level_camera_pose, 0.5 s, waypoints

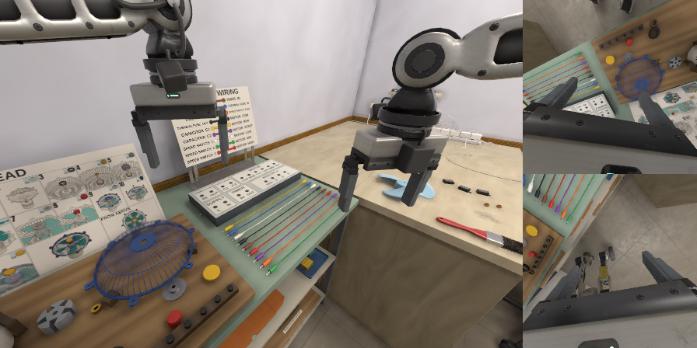R 200 203 274, 0 100 0, 99 0 13, 110. L -127 143 317, 0 100 0, -99 0 -13, 110. Base. Head -7 29. Camera 504, 0 48 88, 100 0 0
R550551318500600500599500513110 L468536329500600500401500487110 B500500500 E500500

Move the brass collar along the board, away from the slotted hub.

B509502662
